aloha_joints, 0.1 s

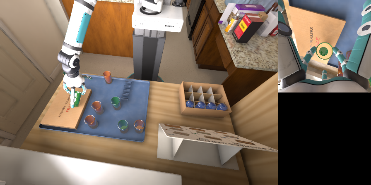R joints 32 57 81 -17 34 -67, 600 -379 915, 5 -23 -97, 66 74 -13, 158, tips 0 -118 127, 111 -36 129, 19 29 153, -69 95 129, -32 -11 153. Torso joints 806. Base. Camera 986 47 1552, -56 -6 -83, -14 99 2
[0.550, 0.987, 1.421, -0.301, 0.585, -1.164, 1.00, 0.000, -0.118, 0.127, 0.111, -0.036, 0.129, 0.019, 0.029, 0.153, -0.069, 0.095, 0.129, -0.032, -0.011, 0.153, 0.806, 0.000, 0.000, 0.000]

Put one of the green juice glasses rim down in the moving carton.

[0.580, 1.006, 1.425, -0.236, 0.584, -1.244, 1.00, 0.000, -0.118, 0.127, 0.111, -0.036, 0.130, 0.017, 0.026, 0.152, -0.069, 0.095, 0.129, -0.029, -0.008, 0.152, 0.806, 0.000, 0.000, 0.000]
